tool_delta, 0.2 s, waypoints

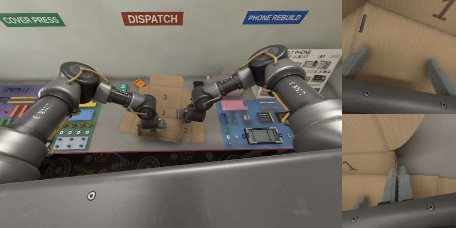R 69 678 383, -17 88 45, 98 16 6, 2. L -89 715 332, 1 95 32, 100 0 -4, 98. Base. Head -6 60. Camera 732, 0 87 50, 100 0 0

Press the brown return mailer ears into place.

R492499499498517495498 L497500509500499500501 B500500500
